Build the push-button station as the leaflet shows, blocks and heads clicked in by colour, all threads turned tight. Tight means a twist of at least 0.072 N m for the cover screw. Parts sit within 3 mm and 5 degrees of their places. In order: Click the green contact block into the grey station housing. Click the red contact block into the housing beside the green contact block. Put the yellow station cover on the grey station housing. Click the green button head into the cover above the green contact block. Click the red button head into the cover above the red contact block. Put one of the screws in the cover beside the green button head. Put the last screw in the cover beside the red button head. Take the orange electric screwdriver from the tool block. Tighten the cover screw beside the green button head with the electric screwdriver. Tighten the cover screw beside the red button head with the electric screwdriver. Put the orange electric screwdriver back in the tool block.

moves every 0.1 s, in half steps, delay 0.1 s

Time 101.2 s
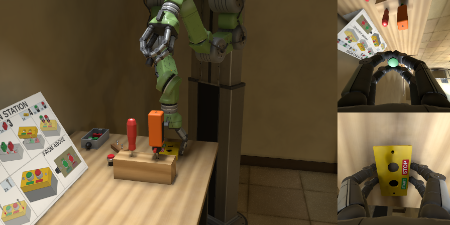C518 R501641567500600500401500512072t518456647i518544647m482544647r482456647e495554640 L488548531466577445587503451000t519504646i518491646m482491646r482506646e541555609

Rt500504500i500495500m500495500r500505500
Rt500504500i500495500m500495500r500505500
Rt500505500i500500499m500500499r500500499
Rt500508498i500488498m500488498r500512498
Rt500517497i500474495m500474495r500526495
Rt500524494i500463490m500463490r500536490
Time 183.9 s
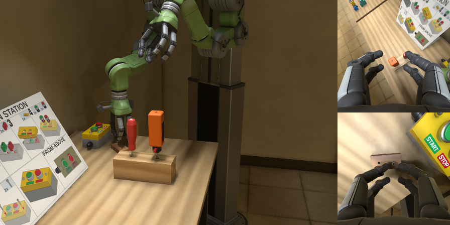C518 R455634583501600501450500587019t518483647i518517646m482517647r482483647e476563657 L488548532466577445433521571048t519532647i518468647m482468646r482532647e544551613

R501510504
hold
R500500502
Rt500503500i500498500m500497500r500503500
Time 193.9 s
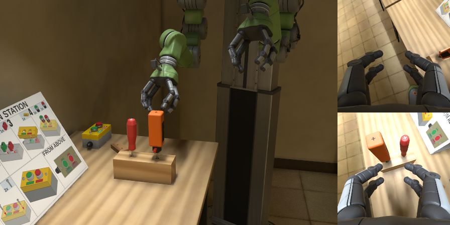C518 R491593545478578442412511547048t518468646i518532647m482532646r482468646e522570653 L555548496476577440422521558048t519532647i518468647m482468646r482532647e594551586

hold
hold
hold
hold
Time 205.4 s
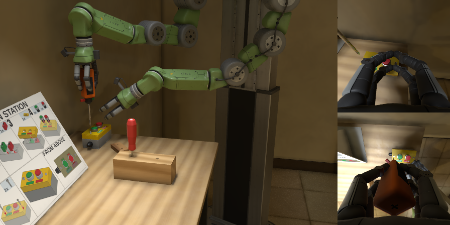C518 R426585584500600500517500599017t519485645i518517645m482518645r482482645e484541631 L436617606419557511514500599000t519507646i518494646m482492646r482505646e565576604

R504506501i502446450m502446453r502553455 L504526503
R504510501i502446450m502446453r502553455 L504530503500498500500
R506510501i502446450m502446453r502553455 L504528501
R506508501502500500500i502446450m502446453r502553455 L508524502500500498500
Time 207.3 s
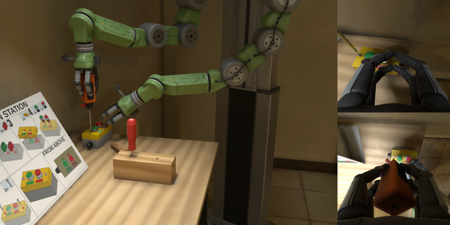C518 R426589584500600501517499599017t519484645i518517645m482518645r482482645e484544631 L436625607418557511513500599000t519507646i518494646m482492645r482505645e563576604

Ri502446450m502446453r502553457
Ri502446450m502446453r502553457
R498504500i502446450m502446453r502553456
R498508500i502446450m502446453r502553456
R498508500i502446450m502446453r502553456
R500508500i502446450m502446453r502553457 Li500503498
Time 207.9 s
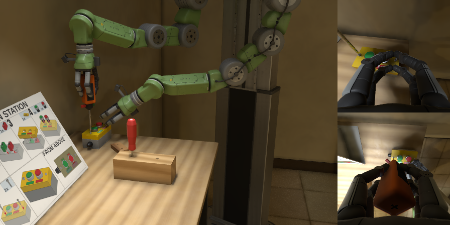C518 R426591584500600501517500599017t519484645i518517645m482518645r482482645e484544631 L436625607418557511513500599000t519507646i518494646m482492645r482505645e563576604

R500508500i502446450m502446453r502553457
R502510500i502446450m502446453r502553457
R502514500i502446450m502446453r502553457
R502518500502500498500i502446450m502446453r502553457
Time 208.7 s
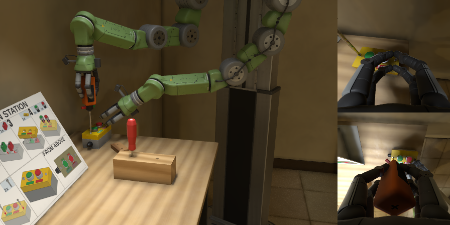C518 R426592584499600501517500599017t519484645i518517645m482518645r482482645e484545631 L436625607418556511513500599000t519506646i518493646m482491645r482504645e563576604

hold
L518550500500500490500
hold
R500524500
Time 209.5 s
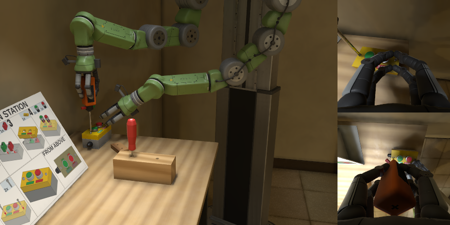C518 R426592584499600501517499599017t520485644i518517645m482518645r482482645e484546631 L436625607418556511513500599000t519506646i518493646m482491645r482504645e563576604

R500524500 Lm500503499
hold
hold
R500524502 Lr500498499
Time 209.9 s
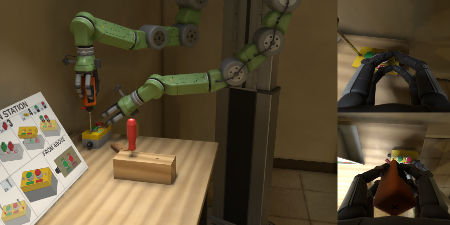C518 R426592584499600501517499599017t520485644i518517645m482518645r482482645e484546631 L436625607418556511513500599000t519506646i518493646m482491645r482504645e563576604

hold
hold
L518550500
R502524502e502506502 Lm500503500
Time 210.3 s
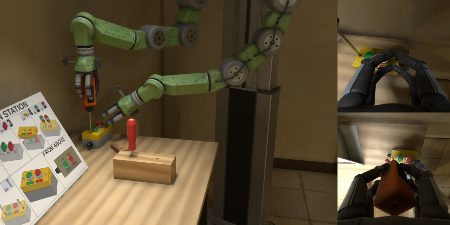C518 R426593584499600501517499599017t520485644i518517645m482518645r482482645e484546631 L436625607418556511513500599000t519506646i518493646m482491645r482504645e563576604

Re504504503 Le506510501
hold
R500524500
Lr500497500
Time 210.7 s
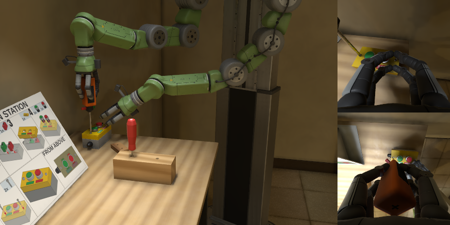C518 R426593584499600501517499599017t520485644i518517645m482518645r482482645e484545631 L436625607418556511513500599000t519506646i518493646m482491645r482504645e563576604

hold
hold
hold
hold
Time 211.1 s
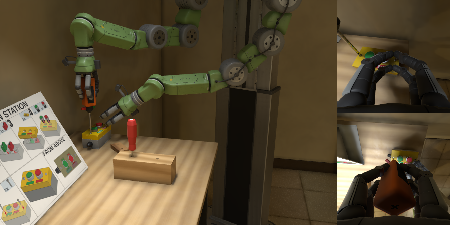C518 R426593584499600501516499599017t520485644i518517645m482518645r482482645e484545631 L436625607418557511513500599000t519506646i518493646m482491645r482504645e563576604

hold
hold
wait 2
R500508502500498500500
R500498500500494500500 L516546499t500499499
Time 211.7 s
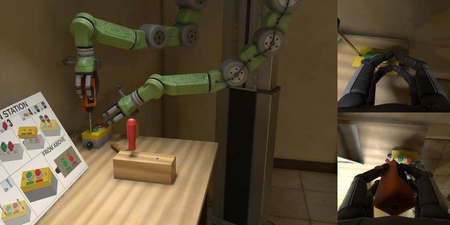C518 R426593584499600501515499599017t520485644i518517645m482518645r482482645e484545631 L436625607418557511513500599000t519506646i518493646m482491645r482504645e563576604

R498496498500496500500 L510524500499500496500t500501499i500501499m500501500r500501500
L506500501500500500500t500506500i500495500m500497501r500506501
L504492501t500508501i500491501m500495502r500510502
R504496501498500502500 L504486501t500506501i500492501m500495502
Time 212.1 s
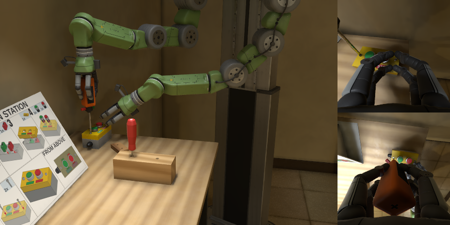C518 R425593583500600502511499599017t520485644i518517645m482518645r482482645e484545631 L437624607419557511513500599002t519510646i518492646m482490645r482507645e564577605

R506492501 L504480501i500496500m500497501
R505484503500502502500 L506478501t499500500m500499500r500502500
R504464503500508500500 L504476501500500500500t500499500i500501500r500499500
R502452500498512500500 L502478500m500501500
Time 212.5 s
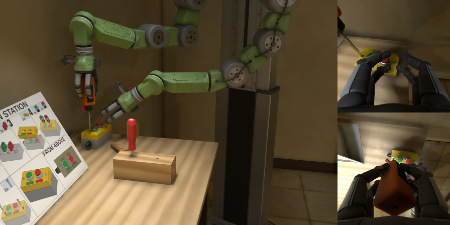C518 R425591584499600501512499599017t520485644i518517645m482518645r482482645e485544632 L437620607419557511513500599012t518514647i518486646m482487647r482514647e565577605

R502466500 L502486500t500499500i500501500
R504488501 Lt500499500i500501500
Lt500499500i500501500m500501500
Li500501500
Lt500499500i500501500m500501500r500499500
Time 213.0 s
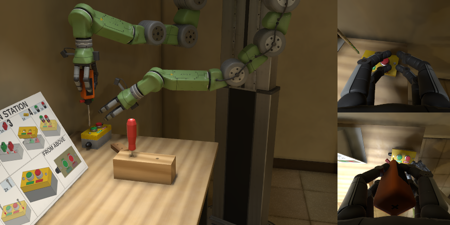C518 R425586584499600500517500599017t520485644i518517645m482518645r482482645e484541631 L436618607419557511513500599009t518512646i518487647m482488647r482512647e565576605

R504496501 Li500501500
L504500501
R505496503
R505496503
R506496501
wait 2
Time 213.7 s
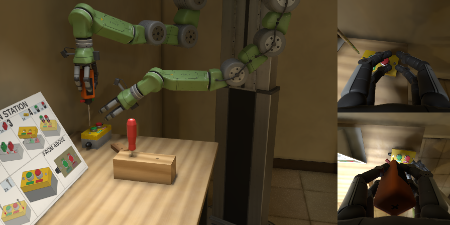C518 R425585584499600500517500599017t520485644i518517645m482518645r482482645e484541631 L436618607419557511513500599007t518512646i518488647m482488647r482511647e565576605

R501492515 L511498486500500498500t500495500i500505500m500505500r500495500
R500486531500498500500 L521494470
R499480545500496500500 L527490457t500495500i500505500m500505500r500495500
R499480553500496500500 L527488446498500498500t500499499i500502499m500502499r500498499
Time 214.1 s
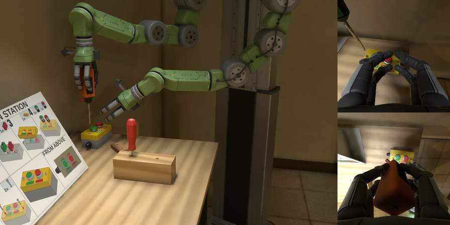C518 R425584587499600500516500599017t520485644i518517645m482518645r482482645e485540633 L438618603419558511513499599001t518508647i518491647m482491647r482509647e566577604

R507484557500494500500 L516492440499502496500t500488494i500517491m500517491r500483491
R515492558500494500500 L496494440499502496500t500474484i500537474m500537474r500463474
R524502552500494500500 L472500449t500469479i500542466m500543466r500457466
R534510544500496498500 L455500462498500498500t500476485i500535476m500535476r500465476
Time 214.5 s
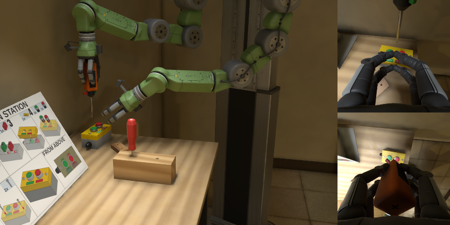C518 R426582599499600500512500599017t520485644i518517645m482518645r482482645e488540641 L441617591421560511514500599000t519505645i518495645m482495645r482505645e566576599

R532510535500496498500 L459502473t500483490i500526484m500526484r500474484
R525506526 L471500482500500498500t500490494i500517491m500517491r500483491
R519502516 L484500489t500497497i500507496m500507496r500493496
R514500509502498500500 L489498492t500502499i500500499m500500499r500500499
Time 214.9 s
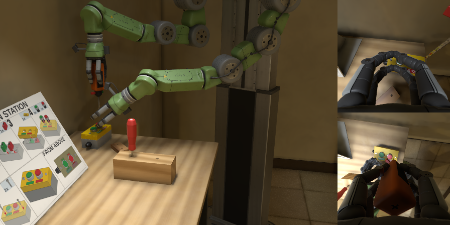C518 R431584607500600499509501600017t520485644i518517645m482518645r482482645e495542646 L431618584422561512514500599000t519505645i518495645m482495645r482505645e556570595

R511500506 L497500495
L500498498
L502498500i500501500
Lt500502501i500498502m500498501r500502501
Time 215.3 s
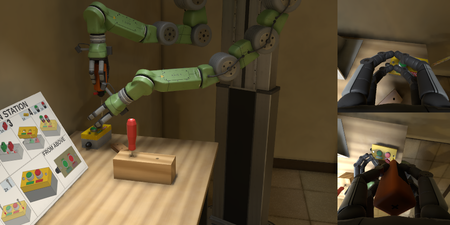C518 R433585608500600500508500600017t520485644i518517645m482518645r482482645e497543647 L429618583422561512514500599000t518508645i518494645m482493645r482507645e553568594

hold
Li500500501m500499501r500501501
L504500501t500500501m500501501r500499501
R504500501e495510497 L504508501t500499501i500502500e496496499
R504504501e495516497 L502518500i500502500m500503500r500497500e492494498
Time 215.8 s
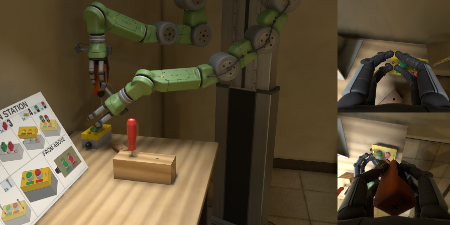C518 R433585608500600500508500600017t520485644i518517645m482518645r482482645e497543647 L429618583422561511514500599001t518509646i518492647m482492646r482508646e553568594

R504506501e495514497 L502526502498502500500t500497500e488496498
R502508500 L502530502t500497498i500505497m500505497r500495497e488498498
R502510500 L506528501500500498500t500479488i500530481m500530481r500470481
R504510501502500500500 L508522502t500466474i500546458m500546458r500454458
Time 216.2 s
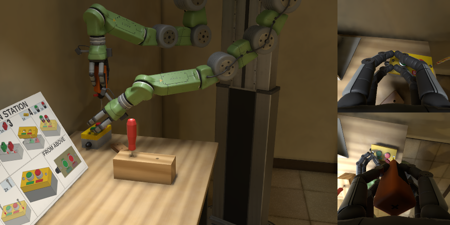C518 R433587608500600500508500600017t520485644i518517645m482518645r482482645e496546647 L429624583422562512515500599000t518508646i518494647m482493647r482507647e551568594

R506508501 L514528503500500498500t500471479i500541466m500541466r500459466
R504504501 L518536504501502494500t500478485i500533476m500533476r500467476
R502502500 L520542504t500485490i500525484m500525484r500475484
L520548504500500492500t500492495i500516491m500516491r500484491
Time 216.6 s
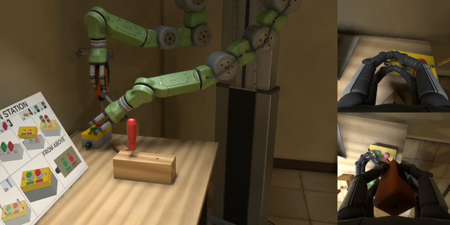C518 R433589608499600501508499600017t520485644i518517645m482518645r482482645e496548647 L429625583422561512515500599000t519505644i518496645m482495644r482504644e550567593

Lt500498498i500506497m500506497r500494497
L522548504t500502500i500499500m500499500r500501500
Lt500502500i500498500m500499501r500501501
Lm500499501r500501501
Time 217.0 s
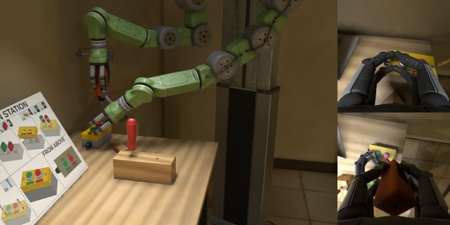C518 R433590609499600501508499600017t520485644i518517645m482518645r482482645e496548647 L429625583422561511515500599000t519508645i518496645m482495644r482505643e550567593

Lt500493496i500510494m500509496r500491496
Lt500475485i500533475m500530478r500470478
R499498496 Lt500464471i500545453m500543455r500457455
R497498495 Lt500469476i500541461m500539462r500461462
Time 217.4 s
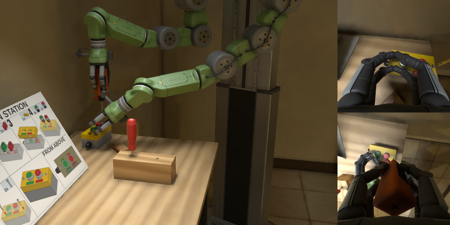C518 R433590609499600501508499600017t520485644i518517645m482518645r482482645e496548647 L429625583422561511515500599000t519507643i518497643m482495642r482505642e550567594

Lt500476482i500534471m500532473r500468473
Lt500482488i500528480m500525483r500475483
Lt500488492i500520487m500518490r500482490
Lt500495497i500511494m500511497r500490497
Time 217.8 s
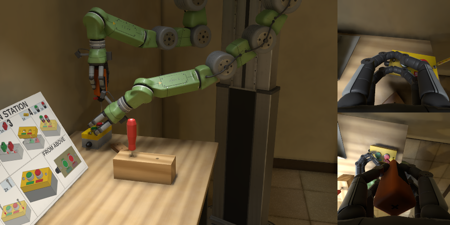C518 R433590608500600501508499600017t520485644i518517645m482518645r482482645e496548647 L428625583422562511515501599000t519506642i518497643m482495640r482504640e550567593

Lt500501500i500501500m500502502r500499502
Lt500505502i500494503m500496505r500505505
hold
Lt500499499i500501499m500502501r500499501
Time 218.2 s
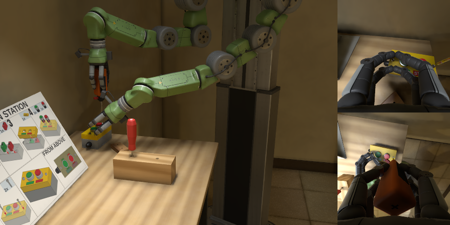C518 R433590608499600501508499600017t520485644i518517645m482518645r482482645e496548647 L429625583422562511515500599000t519511644i518495644m482494641r482505641e550567594

Lt500479488i500528480m500524484r500477484
Lt500465474i500545457m500539463r500461463
Lt500466472i500543454m500542456r500458456
Lt500472479i500538465m500537467r500463468
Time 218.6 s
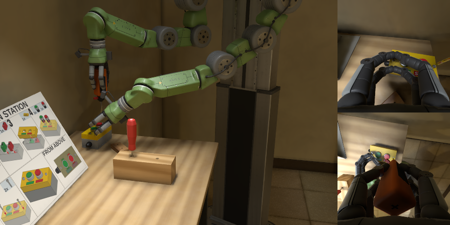C518 R433590608500600501508499600017t520485644i518517645m482518645r482482645e496548647 L429625583422562511515501599000t519506641i518497642m482495640r482504639e550567593

Lt500478484i500532473m500531477r500469477
Lt500485490i500525482m500525485r500476485
Lt500491494i500518489m500518492r500483492
Lt500496498i500510495m500510497r500491497
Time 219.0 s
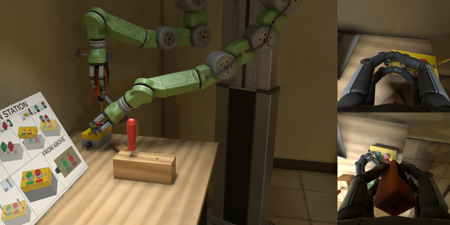C518 R433590608499600501508499600017t520485644i518517645m482518645r482482645e496548647 L429625583422562511515501599000t519506641i518497642m482495639r482504639e550567593

Lt500502501i500500501m500502502r500499502
Lt500505503i500494504m500496505r500505505
Lr500504504
Lt500499500i500501500m500501502r500499502
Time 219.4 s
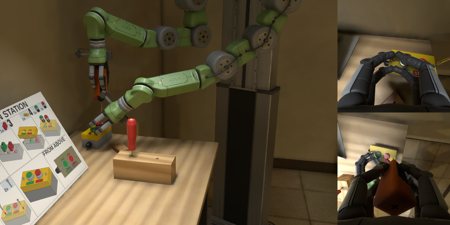C518 R433590608499600501508499600017t520485644i518517645m482518645r482482645e496548647 L429625583422562511515500599001t519511643i518494644m482494641r482506641e550567594

Lt500479488i500528480m500523484r500476484
Lt500465474i500545456m500539463r500461463
Lt500466472i500543453m500542455r500458455
Lt500472479i500538464m500537467r500463467
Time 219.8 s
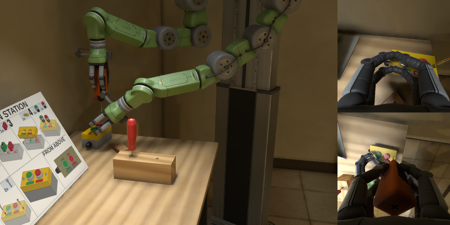C518 R433590608500600501508499600017t520485644i518517645m482518645r482482645e496548647 L429626583422562511515501599000t519506641i518497642m482495640r482504639e550567593

Lt500478485i500532474m500531478r500469478
Lt499485490i500525481m500525485r500476485
Lt499490494i500518489m500518492r500483492
Lt500496498i500510495m500510497r500491497
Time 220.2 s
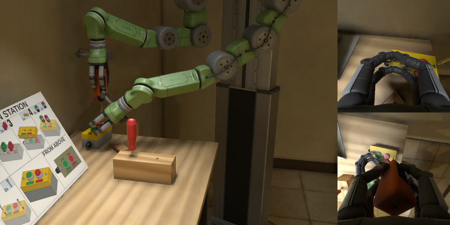C518 R433590608499600501508499600017t520485644i518517645m482518645r482482645e496548647 L429626583422562511515501599000t519506641i518497642m482495639r482504639e550567593

Lt500502502i500501501m500502503r500499503
Lt500505503i500495504m500496505r500505505
Li500495503
hold
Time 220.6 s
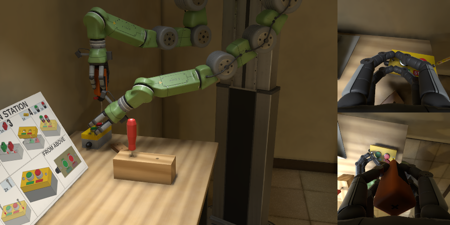C518 R433589608499600501508499600017t520485644i518517645m482518645r482482645e496548647 L429625583422562511515500599000t518511643i518494645m482494641r482506641e550567594

Lt500484492i500522486m500518490r500482490
Lt500468479i500542464m500535470r500465470
Lt500463470i500546450m500543454r500457454
Lt500470477i500540461m500539464r500462464
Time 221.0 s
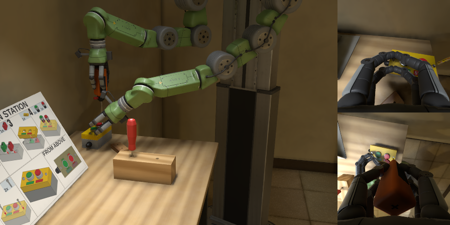C518 R433590608499600501508499600017t520485644i518517645m482518645r482482645e496548647 L429625583422562511515501599000t518506642i518497643m482495640r482504640e550567593

Lt500476483i500535470m500533474r500467474
Lt500483488i500528478m500527483r500474483
Lt500489493i500521486m500520490r500480490
Lt500495497i500513493m500513496r500488496
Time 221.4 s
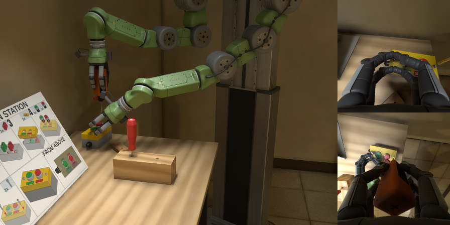C518 R433590608499600501508499600017t520485644i518517645m482518645r482482645e496548647 L429626583422562511515501599000t518506641i518497642m482495640r482504639e550567593

Lt500501500i500504499m500504501r500496501
Lt500506503i500495504m500496505r500505505
Li500495503m500496504
Lt500503502
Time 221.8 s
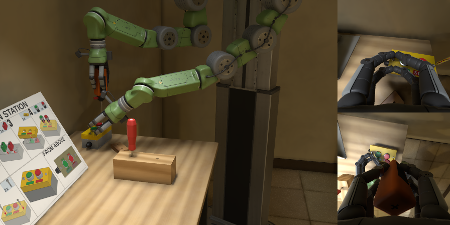C518 R433589608499600501508499600017t520485644i518517645m482518645r482482645e496548647 L429625583422562511515500599000t518511643i518495645m482494641r482505641e550567594

Lt500484492i500521486m500518490r500482490
Lt500467479i500541464m500535470r500465470
Lt500463470i500546450m500543454r500457454
Lt500470477i500540462m500539464r500462464
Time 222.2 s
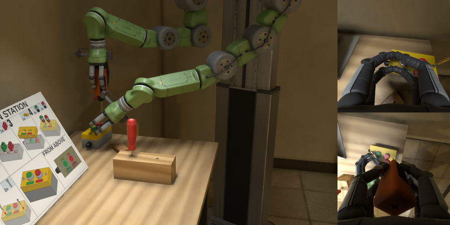C518 R433590608499600501508499600017t520485644i518517645m482518645r482482645e496548647 L429625583422562511515501599000t518507642i518497642m482495640r482504640e550567593

Lt500476482i500534470m500533474r500468474
Lt500482488i500528479m500527483r500474483
Lt500488493i500521487m500520490r500481490
Lt500495497i500512493m500513496r500488496
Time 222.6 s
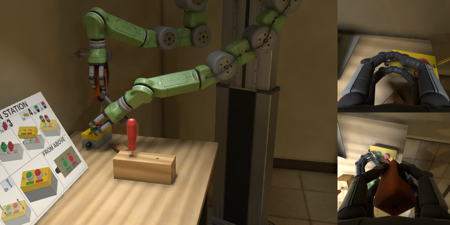C518 R433590608499600501508499600017t520485644i518517645m482518645r482482645e496548647 L429626583422562511515501599000t518506641i518497642m482495639r482504639e550567593

Lt500501500i500504499m500505501r500496501
R502498498 L520544504t500506503i500495504m500496505r500505505
L516546503i500495503
L513546505t500501501i500498501m500499503r500502503
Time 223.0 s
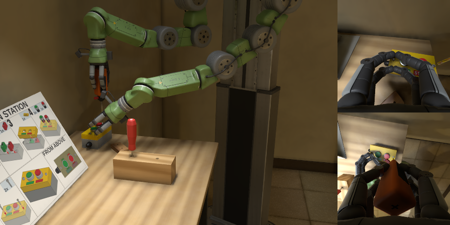C518 R433589608499600501508499600017t520485644i518517645m482518645r482482645e496548647 L429625583422562511515500599000t518511643i518495645m482495641r482505641e550567593

R500500500 L511548504t500481489i500526482m500521487r500479487
R498500500 Lt500465475i500544459m500537467r500463467
Lt500464471i500544452m500542457r500458457
Lt500471478i500538463m500537467r500463467
